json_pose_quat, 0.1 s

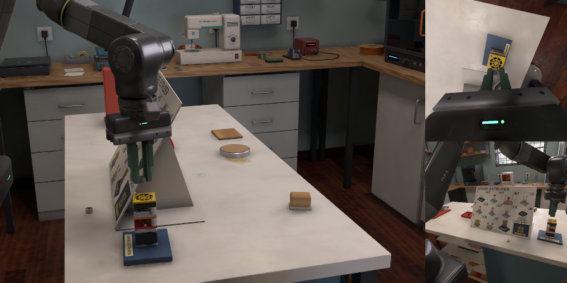R 516 -414 152, 0 0 -100, -94 -34 0, 14. Base. Camera 504 -1413 519, 14 95 -29, 99 -15 -2
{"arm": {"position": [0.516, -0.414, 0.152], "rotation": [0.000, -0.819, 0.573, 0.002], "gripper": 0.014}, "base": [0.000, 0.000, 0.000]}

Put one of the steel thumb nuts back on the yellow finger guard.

{"arm": {"position": [0.530, -0.432, 0.152], "rotation": [0.000, -0.882, 0.472, 0.000], "gripper": 0.000}}
